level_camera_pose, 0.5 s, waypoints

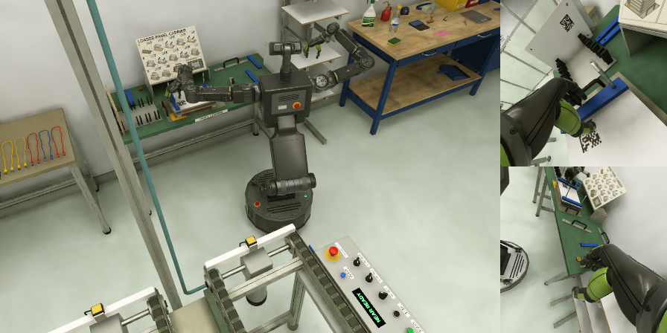R 384 1273 2174, 0 100 1, -97 -1 24, 51, tips 15 14 124, 21 79 125, 4 80 125, -13 80 121, -28 82 110. L -534 1498 2046, -2 100 -4, 94 3 35, 50, tips 15 -11 124, 21 -76 125, 4 -77 125, -13 -77 122, -28 -79 110. Base. Camera 2442, -1 73 68, 100 1 0
R596818793500600501403499524051t500500500i500500500m500500500r500500500l500500500 L366874761498600496594503535050t500500500i500500500m500500500r500500500l500500500 B500500500

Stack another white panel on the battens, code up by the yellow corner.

R596818793499600501403499524050i500501500m500500501 L383855768496600491599502485045t500494500r500499500
